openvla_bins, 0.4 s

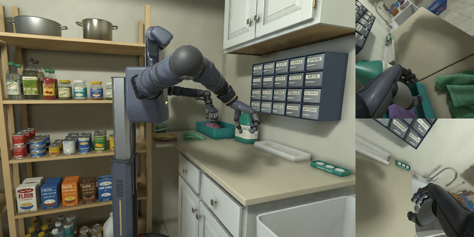R 293 50 874, 8 99 13, 99 -7 -10, 27, tips 15 26 125, 21 68 125, 4 68 125, -12 68 122, -27 70 110. L 254 20 1620, -7 96 27, -43 -27 86, 36, tips 15 -21 124, 21 -72 126, 4 -72 125, -13 -73 122, -27 -75 109. Base. Camera 1286, 1 -99 -13

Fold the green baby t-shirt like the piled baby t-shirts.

128 128 128 128 128 128 72 128 128 128 128 128 128 128 128 128 128 128 128 128 128 128 122 137 126 128 169 133 97 128 128 128 128 128 128 128 128 128 128 128 128 128 128 128 128 128 128
